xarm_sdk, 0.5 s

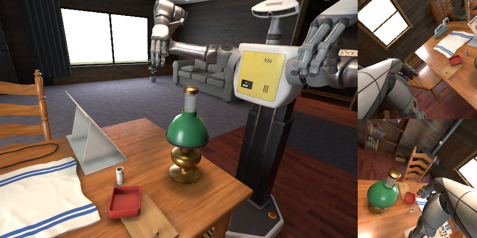R 545 -203 1218, 0 0 -100, 66 75 -1, 104, tips 9 -10 133, 25 112 135, 6 113 135, -11 113 131. L 512 352 1269, 0 1 -100, -99 14 0, 104, tips 9 10 133, 25 -112 135, 6 -113 135, -11 -113 131. Base. Camera 1005 504 1317, -57 -72 -40, -79 61 5
right.set_servo_cartesian([544.8, -202.5, 1218.0, -179.7, 0.0, 138.6])
right.set_gripper_position(850)
right.move_thumb(8.8, -10.0, 133.1)
right.move_index(24.9, 112.4, 134.9)
right.move_middle(6.5, 112.8, 135.3)
right.move_ring(-11.4, 113.2, 131.3)
left.set_servo_cartesian([512.1, 352.5, 1269.0, 180.0, 0.5, -97.8])
left.set_gripper_position(850)
left.move_thumb(8.8, 9.9, 133.1)
left.move_index(24.9, -112.5, 134.8)
left.move_middle(6.5, -112.6, 135.3)
left.move_ring(-11.4, -113.3, 131.3)
base.move(0.0, 0.0, 0.0)

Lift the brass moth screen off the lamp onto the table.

right.set_servo_cartesian([544.7, -202.7, 1218.0, -179.8, 0.0, 138.6])
right.move_thumb(8.8, -9.9, 133.1)
right.move_index(24.9, 112.2, 134.9)
right.move_middle(6.5, 112.7, 135.4)
right.move_ring(-11.4, 113.0, 131.4)
left.set_servo_cartesian([523.7, 227.1, 1253.4, 179.9, -0.2, -112.6])
base.move(0.1, 0.0, 0.0)
